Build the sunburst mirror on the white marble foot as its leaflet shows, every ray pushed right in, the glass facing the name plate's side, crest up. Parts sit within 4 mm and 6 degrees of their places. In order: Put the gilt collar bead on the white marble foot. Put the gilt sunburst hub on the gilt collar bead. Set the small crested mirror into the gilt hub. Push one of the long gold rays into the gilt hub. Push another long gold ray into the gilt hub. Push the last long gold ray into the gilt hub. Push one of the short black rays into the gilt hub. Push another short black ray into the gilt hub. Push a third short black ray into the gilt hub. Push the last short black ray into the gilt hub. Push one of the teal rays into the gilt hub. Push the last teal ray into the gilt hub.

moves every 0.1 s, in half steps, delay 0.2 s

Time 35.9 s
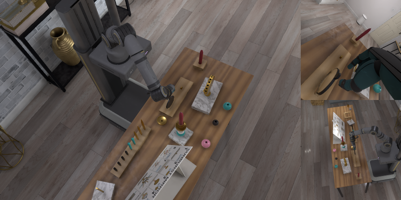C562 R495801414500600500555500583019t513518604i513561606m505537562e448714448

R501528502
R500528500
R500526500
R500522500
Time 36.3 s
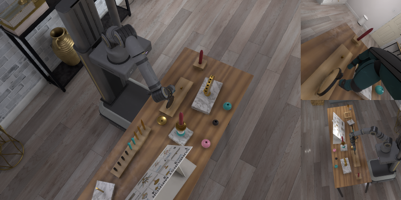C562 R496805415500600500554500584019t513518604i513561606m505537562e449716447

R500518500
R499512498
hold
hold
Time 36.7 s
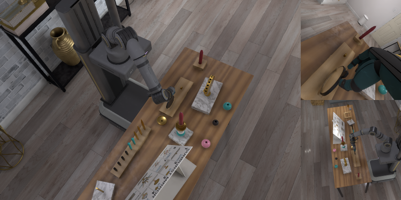C562 R496809415500600500554500584019t513518604i513561606m505537562e450718446

hold
Rt500502500i500496499
Rt500504500i500494499
hold
Rt500504500
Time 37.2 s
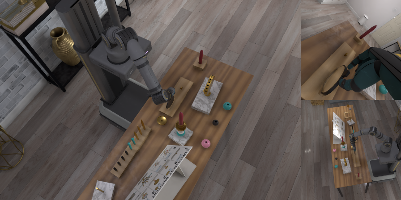C562 R496810415500600500554500584016t513519604i513558605m505537562e450718446

Rt500503500i500497500
Rt500503500
Rt500503500i500497500
Rt500504500i500497500
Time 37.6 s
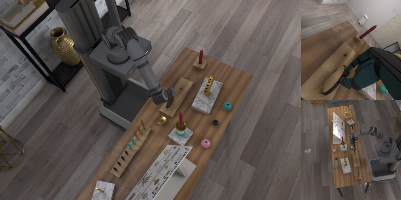C562 R496810415500600500554500584010t513523604i513554605m505537562e450718446

Ri500497500
Rt500504500i500497500
Rt500501500i500499500
Rt500505499i500495499m500500498
Rt500505498i500494498m500500497
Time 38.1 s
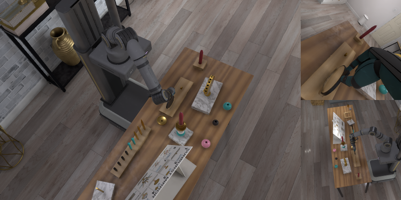C562 R496809415500600500554500584006t513526605i513552605m505537562e450718446

Rt500507498i501493498
Rm500500497
R500498500
Rm500500497
hold
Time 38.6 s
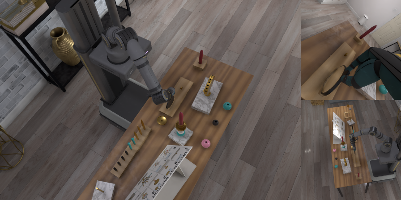C562 R496810415500600500554500584005t513527604i513551605m505537559e450718446

hold
R500496500m500500498
R501490502
R501482502
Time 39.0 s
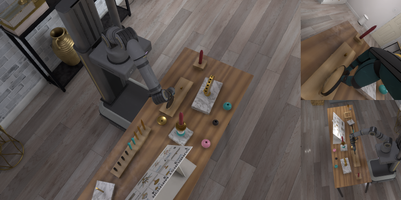C562 R496809415500600500554500584005t513527604i513551605m505537556e450718446

R500474500
R500468500
R500464500
R500462500
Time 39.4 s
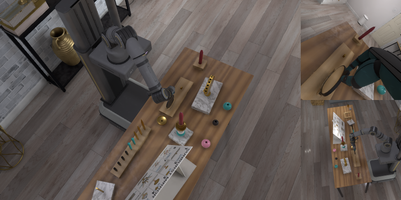C562 R496805415500600500554500584005t513527604i513551605m505537555e449716447

R500466500
R500476500
hold
hold
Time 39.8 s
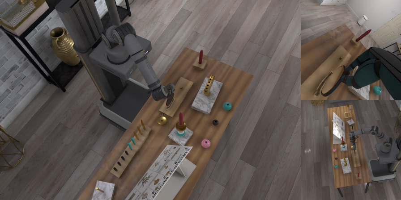C562 R496799416500600500554500584005t513527604i513551605m505537555e448713449

hold
hold
hold
R521474508501498502500
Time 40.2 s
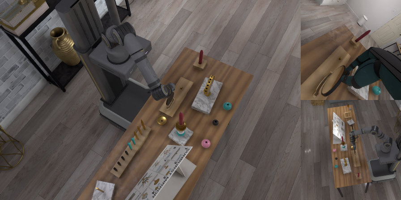C562 R496799415500600500554500584005t513527604i513551605m505537555e448713449

R547452517504496502500
R579446528506494503500e533512513
R600456532506494503500
R613466531506494503500
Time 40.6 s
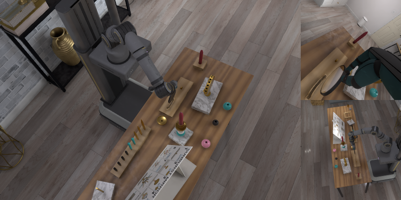C562 R503792418499600502552499585005t513527604i513551605m505537555e450713450

R617468529
R614460528502498499500
R608452534499498498500
R600450544496498498500
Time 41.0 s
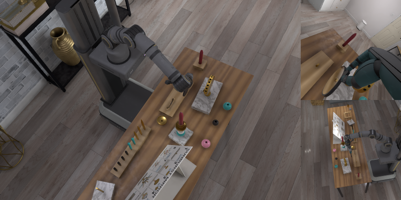C562 R524786424497600504549498587005t513527604i513551605m505537555e461722450

R591460549495500496500
R572486539495500496500t502507498m500500499
R552510521
R527516507
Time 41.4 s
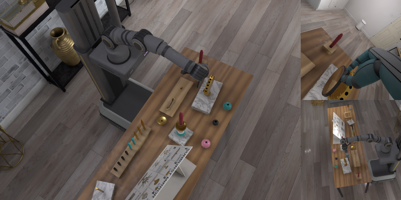C562 R541779432498600502548499588005t513527604i513551605m505537555e469732452

R513510502499502498500
hold
R499498498499500498500
hold
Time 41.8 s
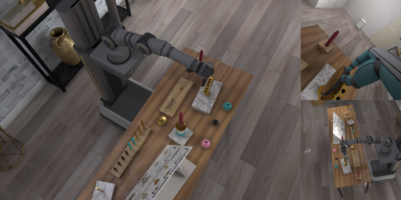C562 R545781433499600501549500587005t514527604i513551605m505537554e471736452

hold
R502504499497498495500
R503508498495496491500
R505510497493494488500
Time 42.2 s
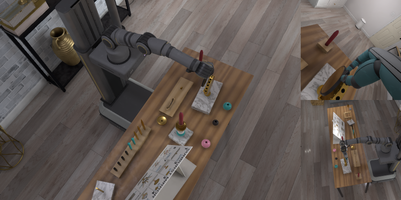C562 R545781433500600500548500588004t514527604i513551605m505537554e471736452

R506510494493492488500
R506514494492494486500t500506499
R504516495494498485500
R502516499496500489500
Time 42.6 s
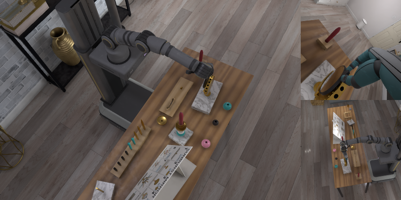C562 R547784432508600496544500590005t514527604i513551605m505537554e470733453

R499516498
R499514498
R501512497
R500512500
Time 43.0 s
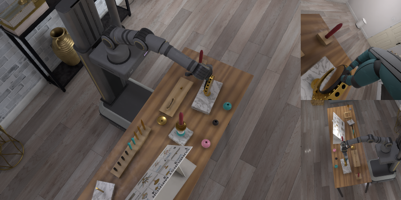C562 R547787432513599494544500590005t513527605i513551605m505537554e468730453

R500512500
R500510500501500502500
R499508498502500503500
R501504497504500507500
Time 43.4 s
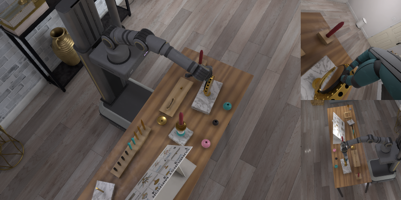C562 R547789432512599494544500590005t513527605i513551605m505537554e469731453

R501502497504500511500
R502500499503500510500
hold
hold
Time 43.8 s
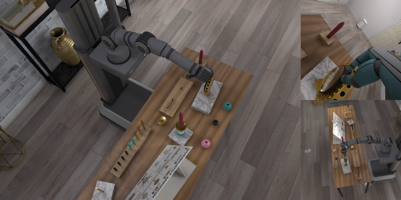C562 R548790431507600497544500590005t513527605i513551605m505537554e471737452

hold
Rt500505499i501495499
Rt500502500i500498500
Rt500499500i500501500
Rt500499500i500501500
Rt500498500i500502500
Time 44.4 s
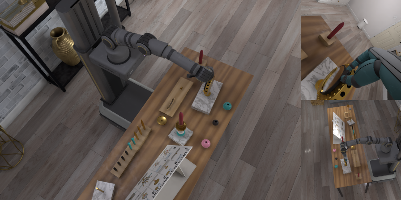C562 R548790432506600497544500590006t513526605i513552606m505537554e471737452

Rt500497500i500502500
Rt500493500i500506500m500500501
Rt500493500i500507500m500500502
Rt499495500m500498504
Ri499503500m500499506
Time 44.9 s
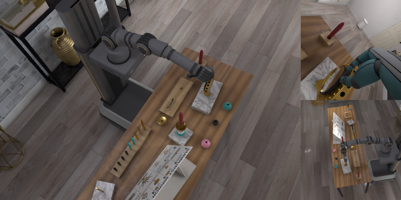C562 R548790432506600497544500590013t514522605i513556606m505537555e471737452

Rm500500505
Rm500501504
Rm500500502
hold
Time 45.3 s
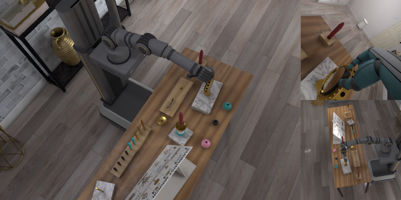C562 R548790432506600497544500590018t513518605i513561606m505536560e471737452

Rm500500501
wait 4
R499494498
R499486498
R499476498
R500466500
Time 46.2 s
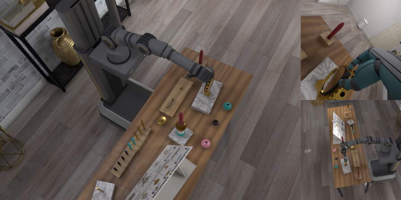C562 R548789431506600497544500590018t513518605i513561606m505536562e471737452

R500458500
R500454500
R497466499
hold
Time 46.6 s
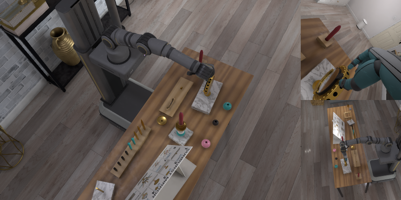C562 R548782431506600497544500590018t513518605i513561606m505536562e471737452

hold
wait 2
Rt500497500i501504500m500500503
Rt500488501i502513501m499504518
Rt500479500i504521500m499523536
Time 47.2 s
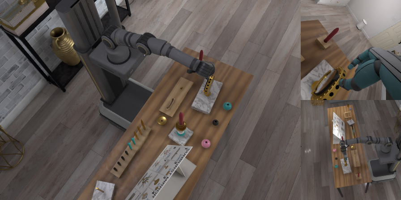C562 R547780431506600497544500590019t513518605i513561606m505536563e471736452

Rt500476498i505523498m500542537
Rt500481497i505514498m501548524
Ri504509499m501531508
Rt500495499m501517501
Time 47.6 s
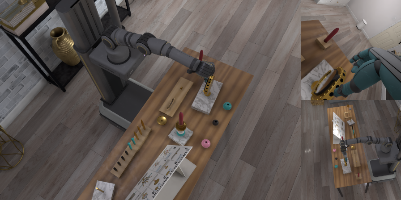C562 R547780431506600497544500590072t513494604i518585605m505572604e471736452

hold
Rm500504500
hold
R498496497502502499500t500503501i500497501m500498500
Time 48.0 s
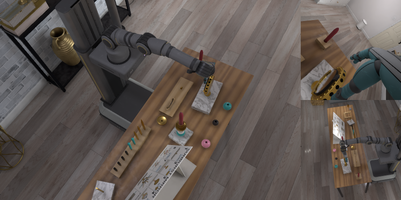C562 R547780431506600497544500590081t512489603i520588605m505589605e471736452

R487488482503514498500t500508502i500492501m500492500
R474478467507530496500t500511501i500488500m500488500
R461472458509538495500t500512501m500488500
R459472457510542494500t500511500m500488500
R457476458509542492500t500510500i500495499m500488500
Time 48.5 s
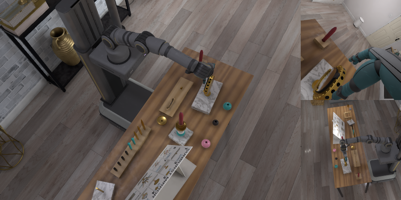C562 R545778428508600499555497584068t513498605i520577607m505580605e466728451

R452478458508542493500t500510500i500489500m500488500e452438512
R446482460509542495500t500510500i500488500m500488500
R443484459509542495500t500509500i500488500m500488500
R439486459509542495500t500510500i500489500m500494500
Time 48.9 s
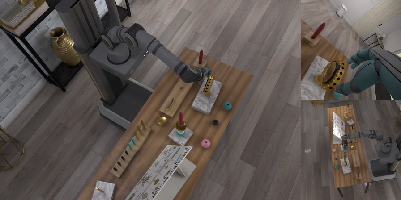C562 R537774420512599502574490566044t513510605i520568605m505566606e456716453

R436488459508540493500t500509500i500495500m500495500
R432490459508540493500t500504500i500496500
R430492460509542495500i500499500
R426494460507542496500t501507498i500495499m500496498
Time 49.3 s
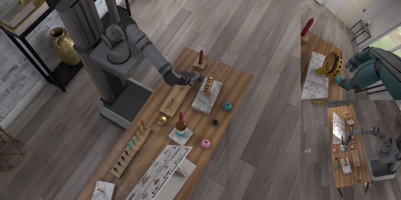C562 R526771413517598503589483543023t513521605i520557605m505557606e447708456

R424496461507542496500t500502500i500499500m500500499
R422498462506542494500t500501500
R422500462506542494500m500502501
R420500463506540494500
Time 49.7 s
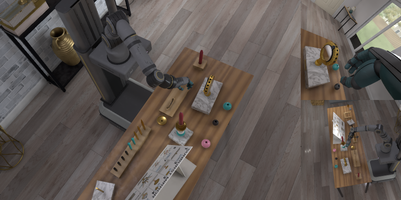C562 R512770406521598503596478517017t513524604i520554605m505554604e438702460

R419502464506540494500
R417502465506542494500
R417504465506542494500
R418504467506542494500
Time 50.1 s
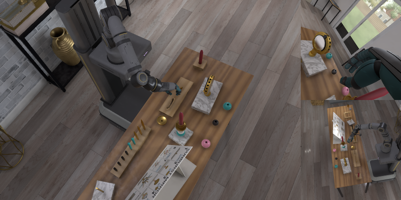C562 R497770399526597500596474490019t513523605i520555605m505556605e432698464

R420504470506542494500
R421504472506542494500
R424504473506542494500
R428506475506542494500
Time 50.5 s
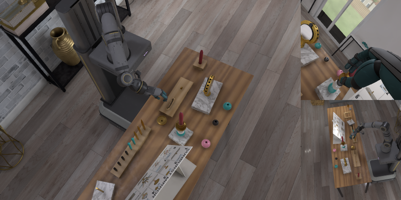C562 R482771393530595496588471463019t513523605i520555605m505556605e427696469

R431506478506542494500
R435506480505542493500
R439504483505542493500
R445502486505542493500
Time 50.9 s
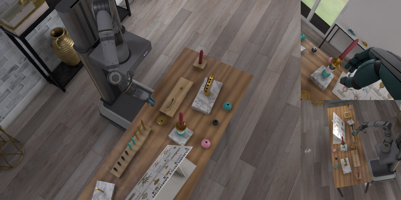C562 R468772388532594491574469440019t513523605i520555605m505556605e424695472

R452500489505542493500
R457498490505542493500
R464496491503538494500
R477496493502526496500
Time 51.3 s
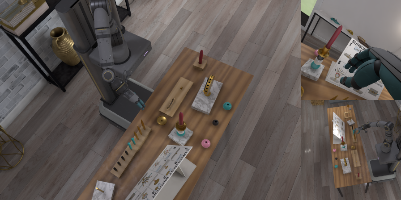C562 R458773386534593485553468422019t513523605i520555605m505556605e422694477

hold
R499500498
R502500499500500500500
hold
